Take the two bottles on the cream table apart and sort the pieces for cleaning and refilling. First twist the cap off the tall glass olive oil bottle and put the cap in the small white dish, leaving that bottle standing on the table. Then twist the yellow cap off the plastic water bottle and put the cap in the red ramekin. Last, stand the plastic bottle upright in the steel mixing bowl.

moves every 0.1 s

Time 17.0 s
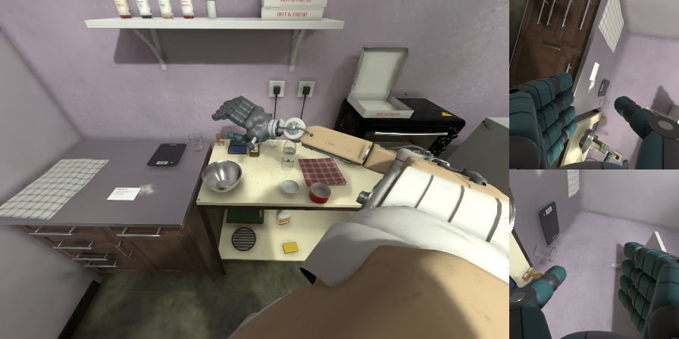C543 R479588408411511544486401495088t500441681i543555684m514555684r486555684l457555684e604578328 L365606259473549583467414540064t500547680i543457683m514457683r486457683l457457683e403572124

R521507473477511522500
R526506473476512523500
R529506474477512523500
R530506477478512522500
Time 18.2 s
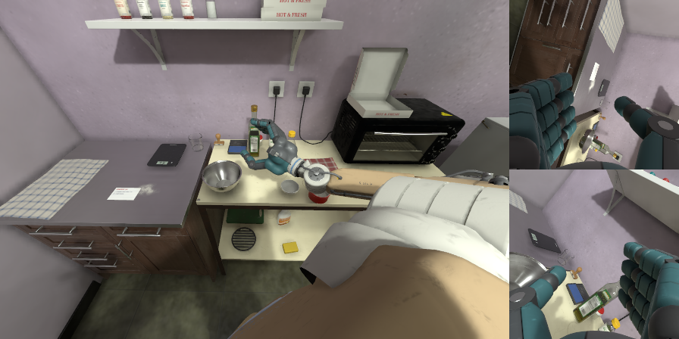C542 R504595389432497573553430548088t500441681i543555684m514555684r486555684l457555684e621576306 L364606260473549583467414540064t500547680i543457683m514457683r486457683l457457683e403573125

hold
R501498499
hold
R501498500
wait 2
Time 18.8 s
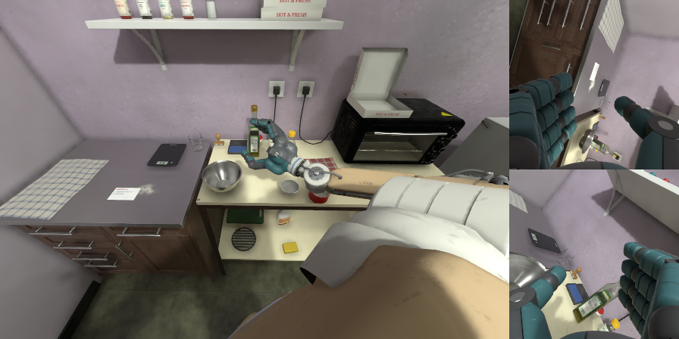C542 R504594390432498573553430547088t500441681i543555684m514555684r486555684l457555684e621576306 L364606260473549583467414540064t500547680i543457683m514457683r486457683l457457683e403573125

hold
R504499503499502502500 L499495506502500498500
R507499507499504505500 L497492515503499495500
R510500513497507508500 L494488527503499493500
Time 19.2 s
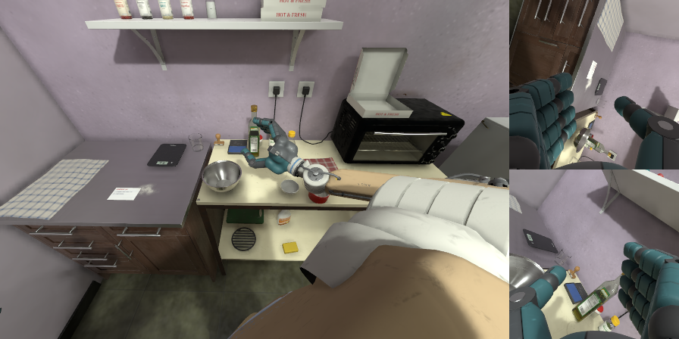C542 R505595392435495576558433546088t500441681i543555684m514555684r486555684l457555684e620578306 L363604264475548584463415537064t500547680i543457683m514457683r486457683l457457683e402578128

R512500518495510510500 L493486538503500491500
R513501522494511512500 L494485546501503490500
R513503523494512513500 L496484550499505490500
R512504523494512513500 L499482551496505490500
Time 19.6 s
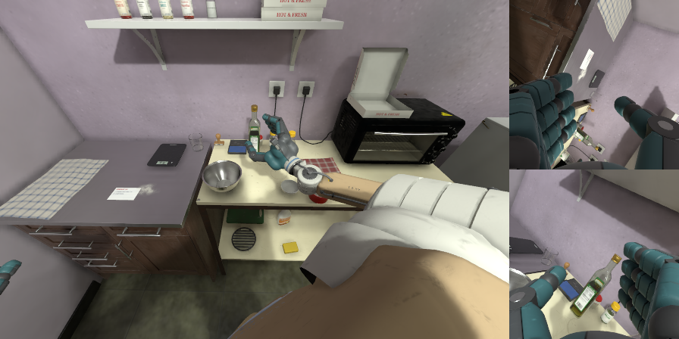C542 R511596402450493586576450540088t500441681i543555684m514555684r486555684l457555684e615588303 L361598285486551585452421539064t500547680i543457683m514457683r486457683l457457683e397598154

R511505523494512513500 L501481550494505491500
R508507523494513512500 L504480549493505493500
R504509523493513512500 L506480548491505494500
R500510522491512512500 L509478549490504494500
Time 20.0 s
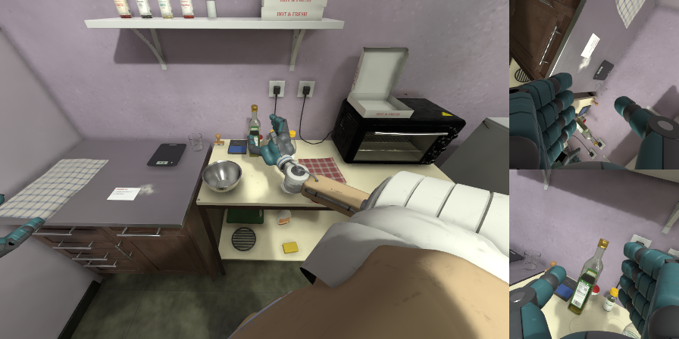C543 R514601413468494595591469529088t500441681i543555684m514555684r486555684l457555684e604602302 L363590307500561579448433552064t500547680i543457683m514457683r486457683l457457683e391601191

R496511522491512511500 L511478548489503495500
R493512522490512509500 L514478546489503495500
R491514522488512509500 L516477545488502496500
R489515522487511508500 L518475544487501497500
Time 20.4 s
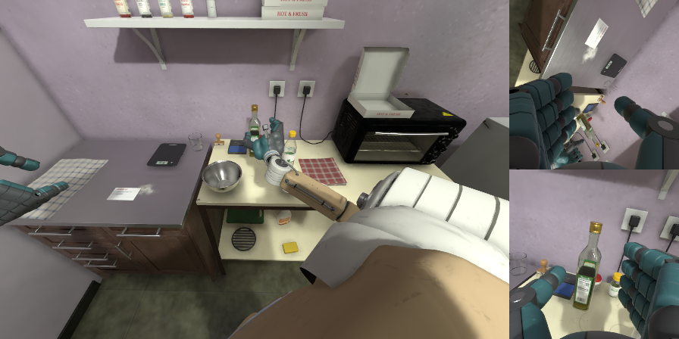C543 R511608423485507599598487515088t500441681i543555684m514555684r486555684l457555684e588612306 L370582328508574566446447566064t500547680i543457683m514457683r486457683l457457683e392590225

R487518523487510507500 L522474542487501497500
R487522525486510507500 L527474539486501498500
R487525525485510506500 L530473536485500499500
R488528524487509504500 L533473529485499500500
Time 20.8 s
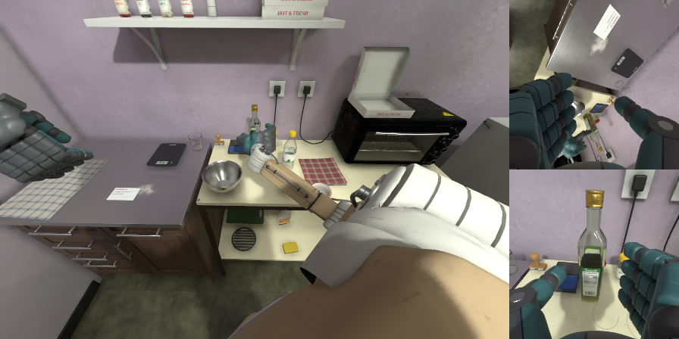C543 R505620434498527596600498502088t500441681i543555684m514555684r486555684l457555684e570616314 L382571345512587548446465576064t500547680i543457683m514457683r486457683l457457683e399568251

R490530521490507503500 L533476521487498501500
R494525514494504502500 L528481513491498501500
R499517507 L519486506494499501500
R501508500 L509493500497500500500
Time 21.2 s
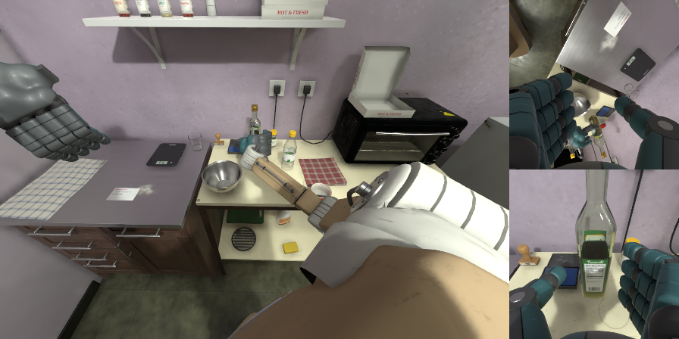C543 R503630439503534594600500497088t500441681i543555684m514555684r486555684l457555684e559616318 L391565350510593536445475579064t500547680i543457683m514457683r486457683l457457683e407552262

hold
R500497498
L499498498
hold
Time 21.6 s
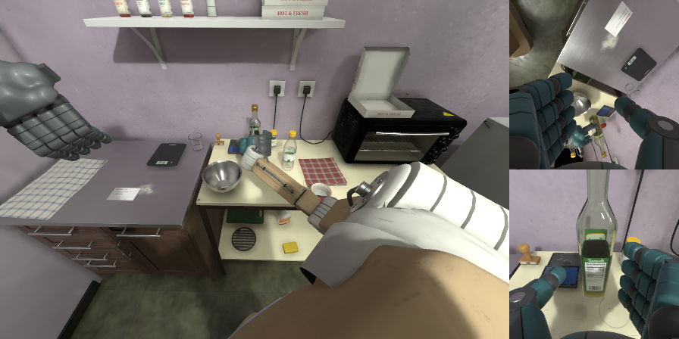C543 R503631440503534594600500497088t500441681i543555684m514555684r486555684l457555684e559616318 L392565350510593535445476580064t500547680i543457683m514457683r486457683l457457683e408551263

hold
R502501506t500504500i500496500m500496500r500496500l500496500 L505498503498499500500
R503504514 L509497507497498501500
R504507523t500504500i500495500m500495500r500495500l500495500 L513495507496498501500
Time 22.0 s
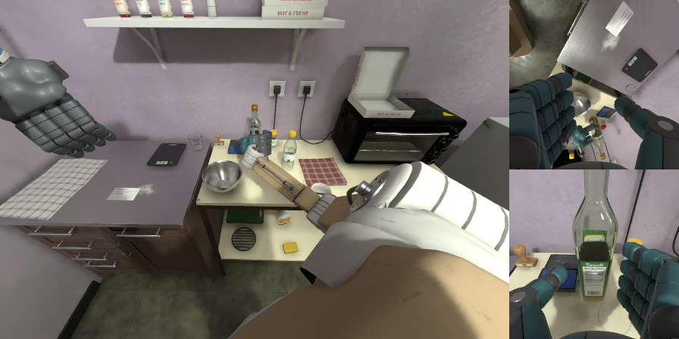C543 R503633445503534594600500497083t500443681i543552684m514552684r486552684l457552684e558615320 L394565353509594532443478579064t500547680i543457683m514457683r486457683l457457683e410548265

R504509527t500504500i500495500m500495500r500495500l500495500 L513494503496499501500
R503506524t500504500i500495500m500495500r500495500l500495500 L507494499
R502503517t500505500i500495500m500495500r500495500l500495500 L502497496
R500500507i500495500m500495500r500495500l500495500
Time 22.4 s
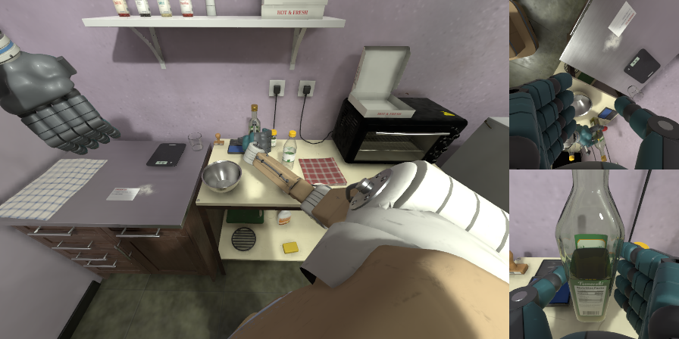C543 R504637454503534594600500497074t500447681i543547684m514547684r486547684l457547684e554611325 L397563354508595530443480580064t500547680i543457683m514457683r486457683l457457683e412544266

Rt500505500i500495500m500495500r500495500l500495500
Rt500505500i500495500m500495500r500495500l500495500
Rt500505500i500494500m500494500r500494500l500494500
Rt500505500i500494500m500494500r500494500l500494500
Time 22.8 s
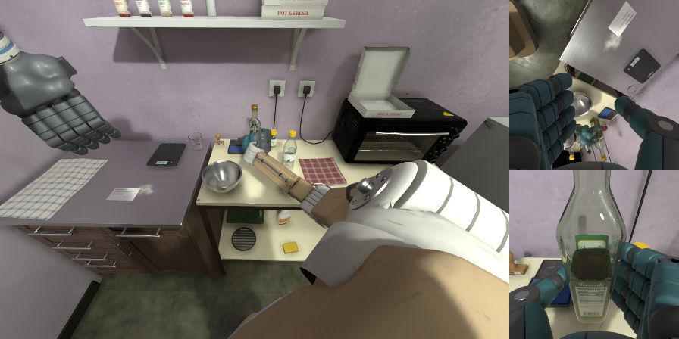C543 R504637455503534594600500497064t500451681i543541684m514541684r486541684l457541684e554611326 L397563354508595530443480580064t500547680i543457683m514457683r486457683l457457683e412545267

Rt500505500i500494500m500494500r500494500l500494500
Rt500500499i500494499m500494499r500494499l500494499
Ri500494499m500494499r500494499l500494499
Rt500499500i500494500m500499500r500499500l500499500
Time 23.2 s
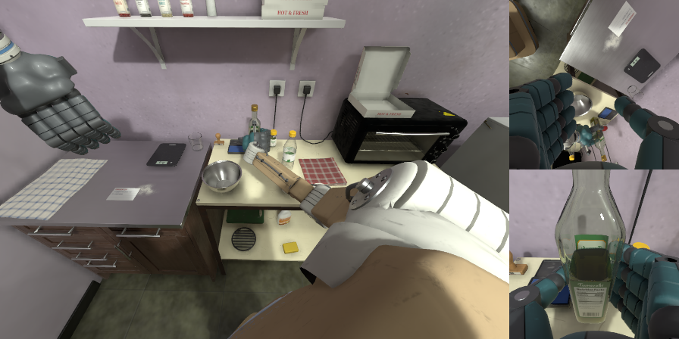C543 R504637455503534594600500497058t500452680i543536684m514536684r486536684l457536684e554611326 L397563354508595530443480580064t500547680i543457683m514457683r486457683l457457683e413545267

hold
R500497498i500495500m500501500r500501500l500501500
Ri500494500
hold
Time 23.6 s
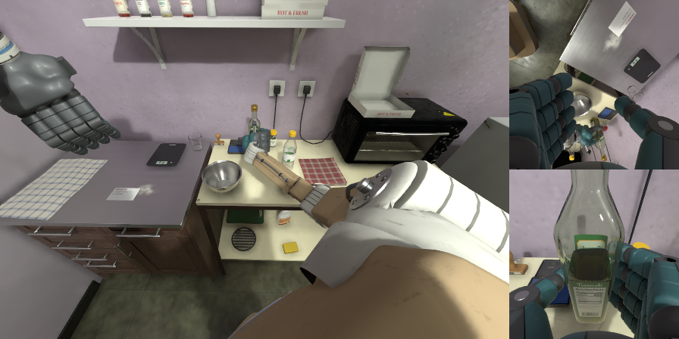C543 R504637455503534594600500497059t500451681i543536684m514536684r486536684l457536684e554611326 L397563354508595530443480580064t500547680i543457683m514457683r486457683l457457683e412545267

hold
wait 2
Rt500505499i500497499m500497499r500497499l500497499
Rt500515497i500493498m500493498r500493498l500493498
Rt500525494i500489497m500489497r500489497l500489497
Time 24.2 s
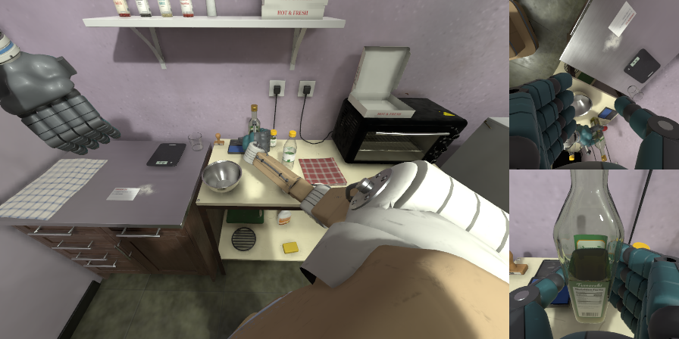C543 R504637455503534594600500497057t500452680i543535683m514535683r486535683l457535683e554611326 L397563354508595530443480580064t500547680i543457683m514457683r486457683l457457683e412545266

Rt500527493i500489497m500489497r500489497l500489497
Ri500488497m500488497r500488497l500488497
Rt500526494
hold
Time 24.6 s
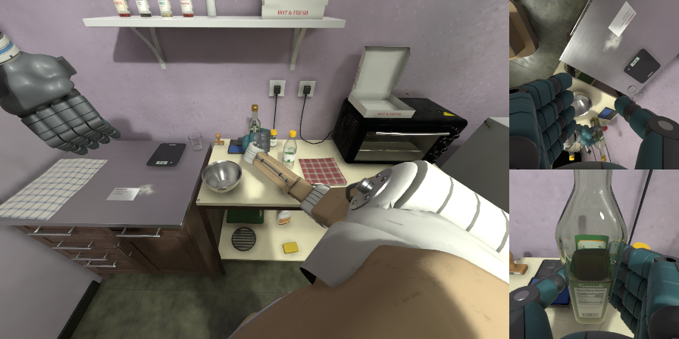C543 R504637455503534594600500497054t500454679i543534683m514534683r486534683l457534683e554611326 L397563354508595530443480580064t500547680i543457683m514457683r486457683l457457683e413545266

hold
hold
hold
R500497497
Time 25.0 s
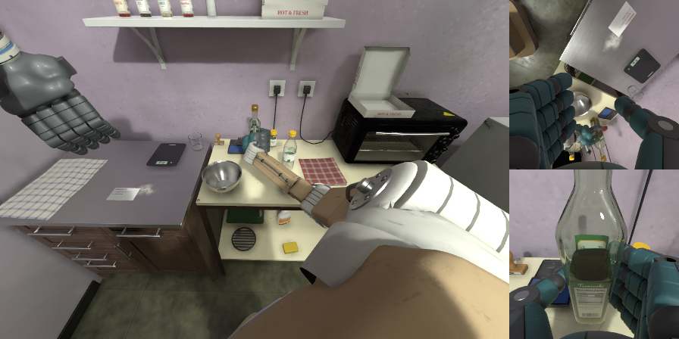C543 R504637455503534594600500497054t500454679i543534683m514534683r486534683l457534683e554611326 L397563354508595530443480580064t500547680i543457683m514457683r486457683l457457683e413545266

hold
hold
hold
R501488498
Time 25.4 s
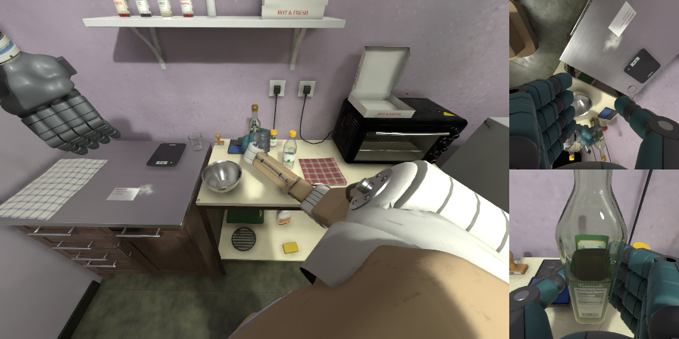C543 R504637454503534594600500497054t500454679i543534683m514534683r486534683l457534683e554611326 L397563354508595530443480580064t500547680i543457683m514457683r486457683l457457683e413545266

R500479498
R495464497501498499500
R489455493500495499500
R477456487499490498500
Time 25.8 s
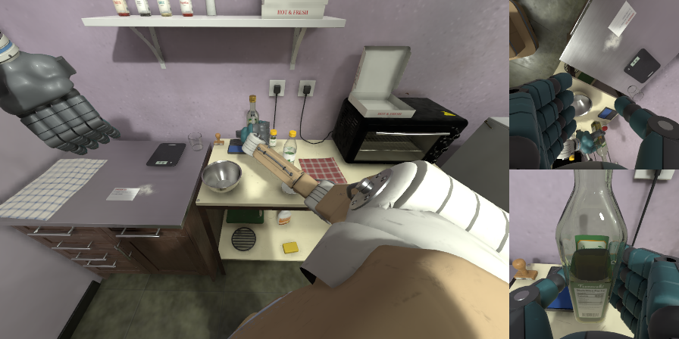C543 R502625453500534594600499501054t500454679i543534683m514534683r486534683l457534683e557609327 L397563353508595530443480580064t500547680i543457683m514457683r486457683l457457683e412545266

R467465482498486497500
R461474480497483496500
R459479480497481496500
R459483479497481496500
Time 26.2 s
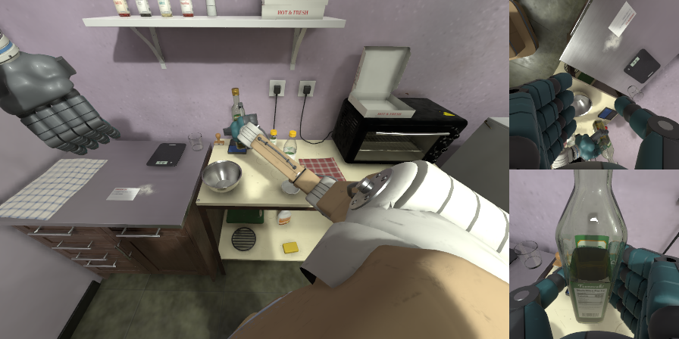C543 R484615445477540589596493528054t500454679i543534683m514534683r486534683l457534683e559607330 L397563354508595530443480580064t500547680i543457683m514457683r486457683l457457683e412545266

R459485478498481496500
R460486478498481496500
R460487477498481497500 L501498496
R460488477498481497500
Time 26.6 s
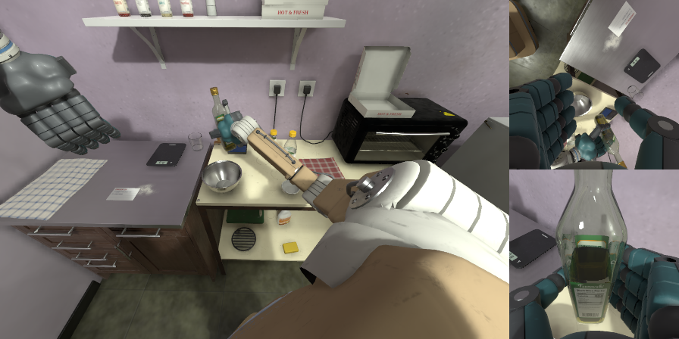C543 R467611436457545578584489553054t500454679i543534683m514534683r486534683l457534683e556606331 L397563353508595530443480580064t500547680i543457683m514457683r486457683l457457683e413545266

R461489477498481496500
R462489477498480496500
R463491476498480497500
R464492476498481497500
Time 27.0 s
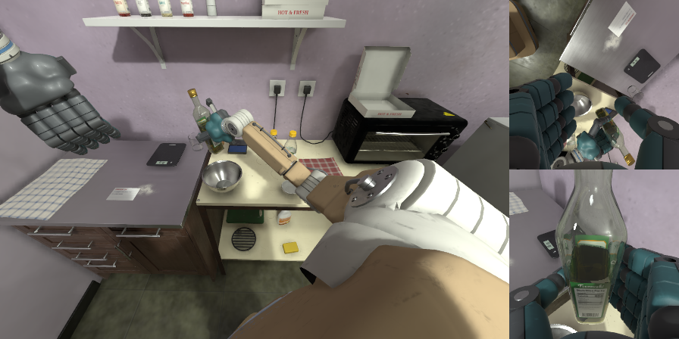C543 R450609426440550562565486575054t500454679i543534683m514534683r486534683l457534683e551604334 L397563354508595530443480580064t500547680i543457683m514457683r486457683l457457683e413545266

R466494476498481497500
R467494475498480497500
R469496475498481497500
R470497475498481498500
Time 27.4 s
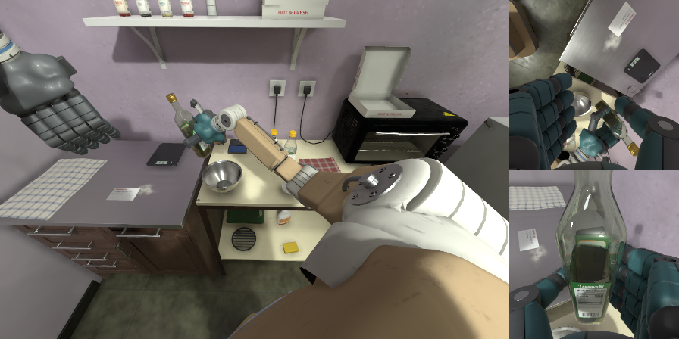C543 R436609416427555542541485590054t500454679i543534683m514534683r486534683l457534683e544602336 L397563354508595530443480580064t500547680i543457683m514457683r486457683l457457683e413545266

R472499474499481498500
R474499475499481499500
R476500475499481499500
R477501474499480499500
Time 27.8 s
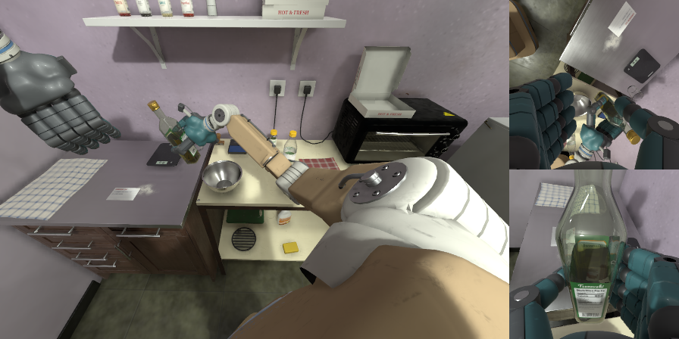C543 R426610407420556522516485598054t500454679i543534683m514534683r486534683l457534683e536599338 L397563354508595530443480580064t500547680i543457683m514457683r486457683l457457683e413545266

R478503474500481499500
R479504474500481499500
R480504473500481500500
R481504473501481500500
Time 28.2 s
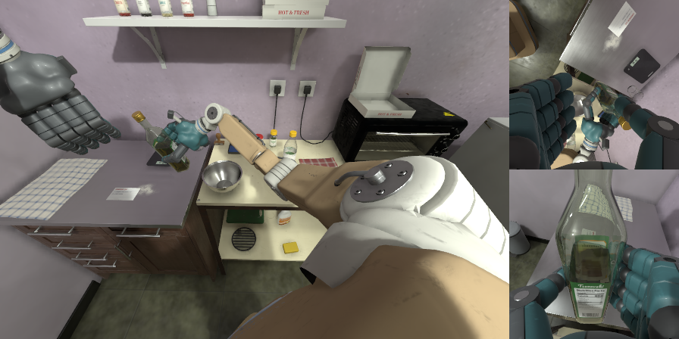C543 R415614395418557495483485597054t500454679i543534683m514534683r486534683l457534683e528596339 L397563354508595530443480580064t500547680i543457683m514457683r486457683l457457683e413545266

R481506472501482500500
R482507471501482501500
R483507470501481501500
R485506471502482501500
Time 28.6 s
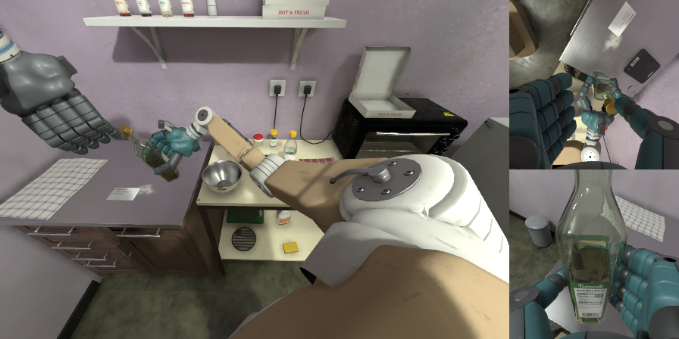C543 R407618382421555472457483588054t500454679i543534683m514534683r486534683l457534683e517592339 L397563354508595530443480580064t500547680i543457683m514457683r486457683l457457683e413545266

R487505472502484501500
R491503478502488501500
R495500483501492501500
R499498491
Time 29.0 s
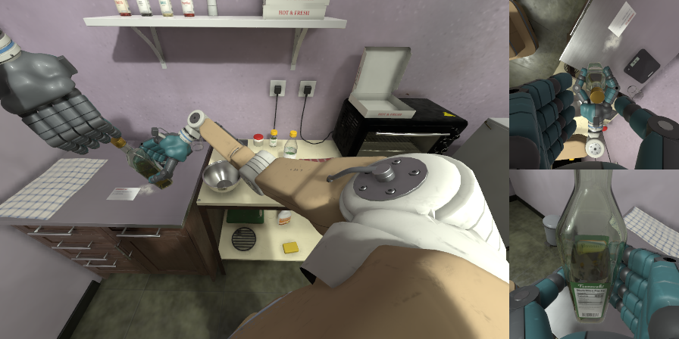C543 R404621374426554461443480580054t500454679i543534683m514534683r486534683l457534683e510589338 L398563354508595530443480580064t500547680i543457683m514457683r486457683l457457683e414545266

R501497495
R502496497500500499500
hold
hold
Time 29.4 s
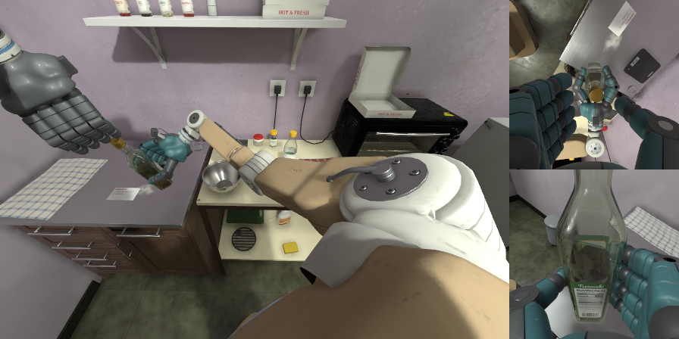C543 R403621374426555461443480580054t500454679i543534683m514534683r486534683l457534683e510589338 L398563354508595530443480580064t500547680i543457683m514457683r486457683l457457683e414545266

L503505500t500497500i500503500m500503500r500503500l500503500
L507513505499500499500t500495500i500505500m500505500r500505500l500505500
R501496498 L510522509
L511526511t500495500i500505500m500505500r500505500l500505500
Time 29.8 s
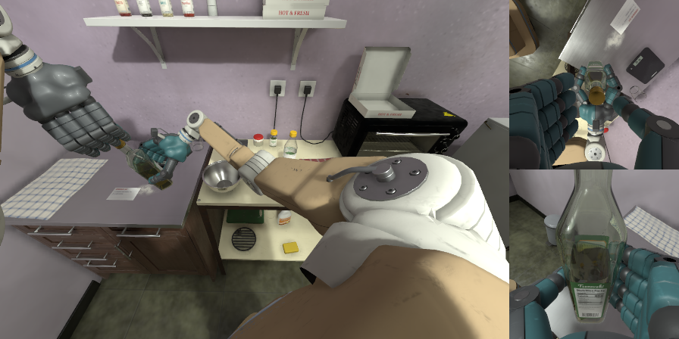C543 R403621374426555461443480580054t500454679i543534683m514534683r486534683l457534683e510588338 L400569357509595529443481580058t500544681i543460683m514460683r486460683l457460683e416546268

L508525507t500495500i500505500m500505500r500505500l500505500
L504518503t500495500i500505500m500505500r500505500l500505500
L502508498t500495500i500505500m500505500r500505500l500505500
L502502495t500494500i500505500m500505500r500505500l500505500
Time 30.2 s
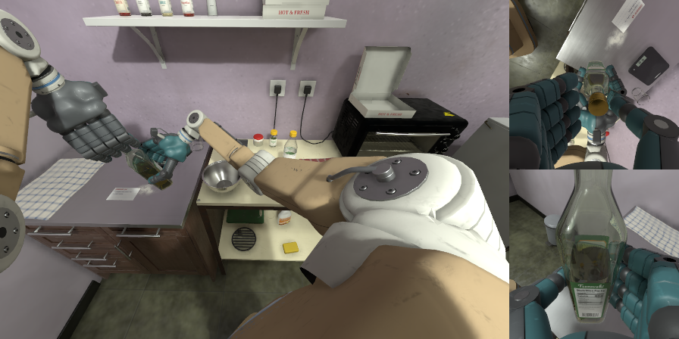C543 R403621374426555461443480580054t500454679i543534683m514534683r486534683l457534683e509588337 L402578360509595529443482580048t500540681i543466683m514466683r486466683l457466683e418550268

L502499494t500494500i500505500m500505500r500505500l500505500
L503498494t500494500i500505500m500505500r500505500l500505500
Lt500499500i500505500m500505500r500505500l500505500
Li500505500m500505500r500505500l500505500
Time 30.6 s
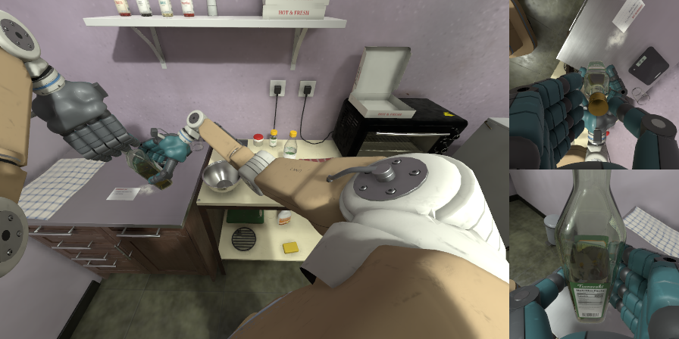C543 R403621374426555461443480580054t500454679i543534683m514534683r486534683l457534683e510589338 L402578360509595529443481580038t500536681i543472683m514472683r486472683l457472683e418551268

Li500505500m500505500r500505500l500505500
L501499496i500505500m500505500r500505500l500505500
Li500505500m500505500r500505500l500505500
Li500505500m500505500r500505500l500505500
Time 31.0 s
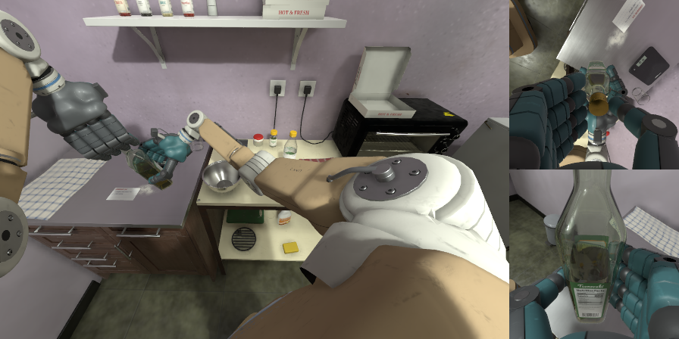C543 R403621374426555461443480580054t500454679i543534683m514534683r486534683l457534683e510589338 L402578360509595529443481580034t500537681i543477683m514477683r486477683l457477683e418551268

Li500505500m500505500r500505500l500505500
Li500505500m500505500r500505500l500505500
Li500505500m500505500r500505500l500505500
Li500505500m500505500r500505500l500505500
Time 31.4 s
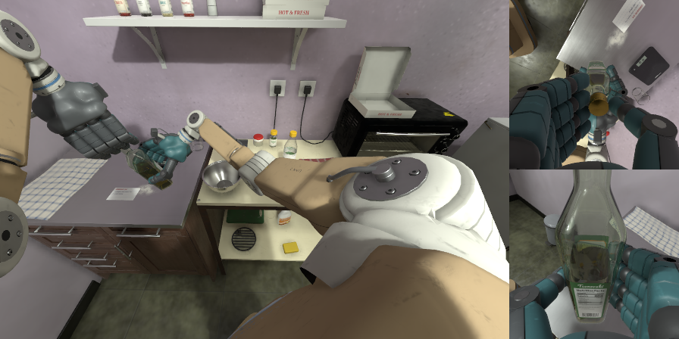C543 R403621374426555461443480580054t500454679i543534683m514534683r486534683l457534683e510589338 L402578360509595529443481580027t500537681i543484683m514483683r486484683l457484683e418551268

Li500505500m500505500r500505500l500505500
Li500505500m500499500r500505500l500505500
Li500505500r500505500l500505500
Li500505500r500505500l500505500
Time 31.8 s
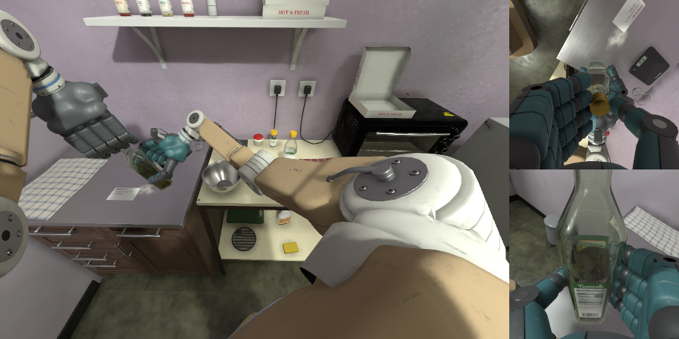C543 R403621374426555461443480580054t500454679i543534683m514534683r486534683l457534683e509589338 L402578360509595529443481580026t500538681i543486684m514486684r486486684l457486684e418551268

Li500506500m500497500r500506500l500506500
hold
Rt500525495m500487497r500487497l500487497 Lt500489497i500504498m500504498r500504498l500504498
Lt500479493i500508496m500507496r500508496l500508496
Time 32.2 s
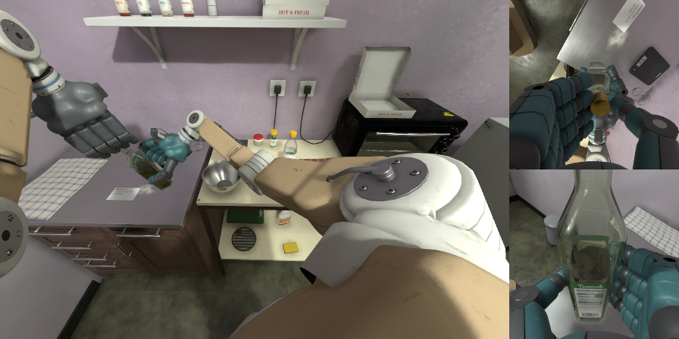C543 R403621374426555461443480580054t500454679i543534683m514534683r486534683l457534683e509588338 L402578359509595529443481580024t500538681i543488684m514488684r486488684l457488684e418551268

Lt500471490i500511495m500510495r500511495l500511495
hold
Lm500510496
Lt500474492
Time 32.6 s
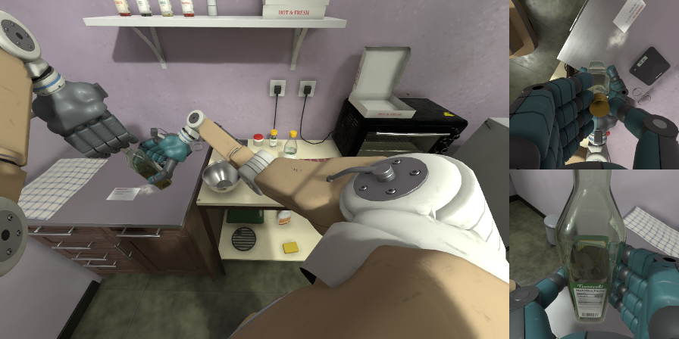C543 R403621374426555461443480580054t500453680i543534683m514534683r486534683l457534683e509588338 L402578359509595528443482580021t500536680i543489683m514489683r486489683l457489683e418551268

hold
hold
L502497497500496499500
R502496497500501500500 L502497497499491497500
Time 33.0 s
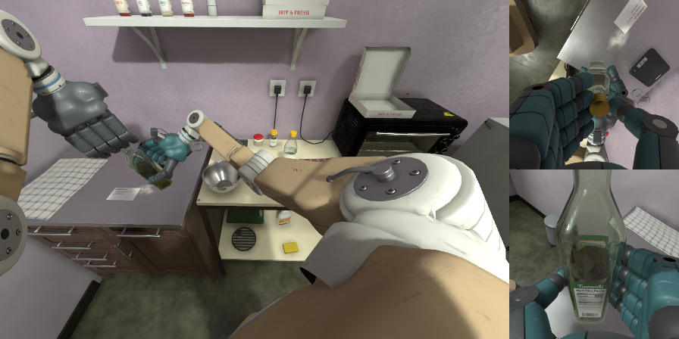C543 R403621374426554461443480580054t500453680i543534683m514534683r486534683l457534683e509588338 L402578360509596528439483578021t500536680i543489683m514489683r486489683l457489683e419551268

R502496497500502500500 L503497497499487496500
R501497497500503500500 L503498497499484496500
R501497497500503500500 L503498497499481495500
R501497497501503500500 L502497497499479494500
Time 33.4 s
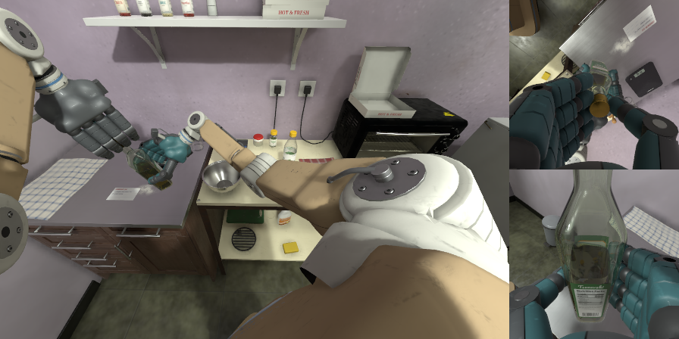C543 R403621374425554462445480581054t500453680i543534683m514534683r486534683l457534683e511590337 L403578360509596528421490561021t500535680i543489683m514489683r486489683l457489683e419550269

R500496498501504500500 L502497498499476493500
R500496498500504501500 L502497498498473492500
R501497498500505501500 L502497499498469490500
R502497498501505501500 L502497499498466490500t500477493i500509496r500510496l500509496
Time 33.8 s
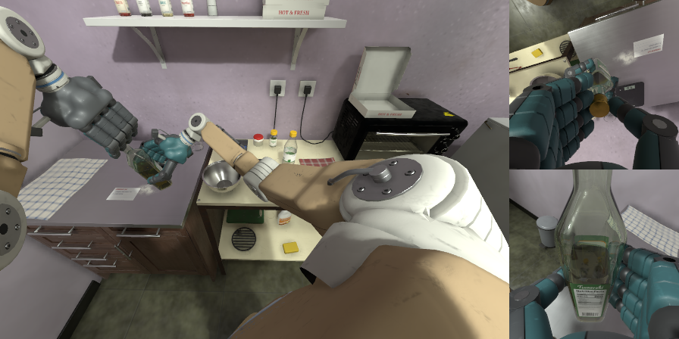C543 R403620374422553466449479583054t500453680i543534683m514534683r486534683l457534683e513593336 L403577361510596528405501530021t500535680i543489683m514489683r486489683l457489683e419549269

R501496497501505501500 L502497499497465490500t500476493
R501496497501504501500 L502496499497466490500t500475492i500510496l500510496
R501496497501504501500 L501496498497466490500
R501497498501504501500 L500498498497466490500m500511495r500511495
